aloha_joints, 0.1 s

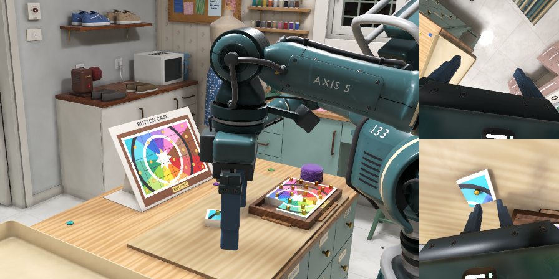R joints 96 61 -117 93 -88 68 34, 465 -366 949, -1 0 -100, -6 -100 0, 30. L joints -4 122 19 91 123 -101 11, 372 452 1290, 0 0 -100, 0 100 0, 110. Torso joints 487. Base. Camera 328 1016 1569, 13 -95 -30, -99 -15 2
[-0.074, 2.130, 0.325, 1.584, 2.142, -1.764, 0.186, 1.00, 1.671, 1.064, -2.042, 1.618, -1.533, 1.190, 0.594, 0.28, 0.487, 0.000, 0.000, 0.000]

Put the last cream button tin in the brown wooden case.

[-0.073, 2.130, 0.325, 1.585, 2.143, -1.765, 0.187, 1.00, 1.634, 0.981, -2.027, 1.547, -1.521, 1.164, 0.603, 0.28, 0.487, 0.000, 0.000, 0.000]
